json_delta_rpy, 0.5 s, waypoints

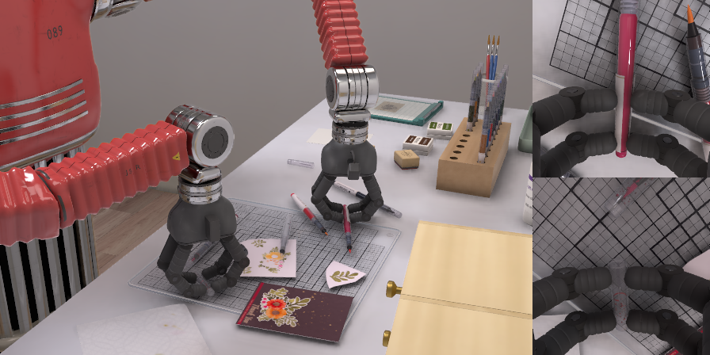R 454 2 754, 0 0 -100, 50 86 0, 7, tips 18 -13 130, 18 10 130, -18 11 130, -18 -11 130. L 513 314 755, 0 0 -100, -84 -55 0, 7, tips 18 13 130, 18 -10 131, -18 -10 130, -18 12 130. Camera 1033 -652 1304, -53 75 -40, 81 58 -1

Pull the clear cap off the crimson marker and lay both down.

{"right": {"position": {"x": 0.5, "y": -0.1, "z": -0.9}, "rotation": {"roll": 0.0, "pitch": -0.1, "yaw": 0.0}, "thumb": {"thumb_x": 0.0, "thumb_y": -1.1, "thumb_z": 0.0}, "index": {"index_x": 0.0, "index_y": 1.0, "index_z": 0.0}, "middle": {"middle_x": 0.0, "middle_y": 1.0, "middle_z": 0.0}, "ring": {"ring_x": 0.0, "ring_y": -0.2, "ring_z": 1.0}}, "left": {"position": {"x": 0.7, "y": -0.2, "z": -0.6}, "rotation": {"roll": 0.0, "pitch": 0.0, "yaw": -0.5}, "thumb": {"thumb_x": 0.0, "thumb_y": 1.0, "thumb_z": 0.0}, "index": {"index_x": 0.0, "index_y": -1.0, "index_z": 0.0}, "middle": {"middle_x": 0.0, "middle_y": -1.0, "middle_z": 0.0}, "ring": {"ring_x": 0.0, "ring_y": 1.0, "ring_z": 0.0}}}
